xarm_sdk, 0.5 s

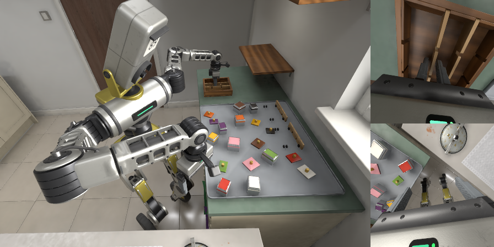R 401 -45 208, 0 0 -100, 0 -100 0, 110. L -54 690 31, 0 0 -100, 66 -76 0, 20. Base. Camera 636 -287 753, -54 50 -67, 73 67 -8
right.set_servo_cartesian([401.4, -44.7, 207.6, -180.0, 0.0, 0.0])
right.set_gripper_position(850)
left.set_servo_cartesian([-54.1, 690.1, 31.1, 180.0, 0.1, 41.0])
left.set_gripper_position(153)
base.move(0.0, 0.0, 0.0)

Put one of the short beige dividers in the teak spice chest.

left.set_servo_cartesian([-53.2, 690.4, 47.0, 180.0, 0.1, 41.0])
left.set_gripper_position(126)
base.move(-0.1, 0.0, 0.0)
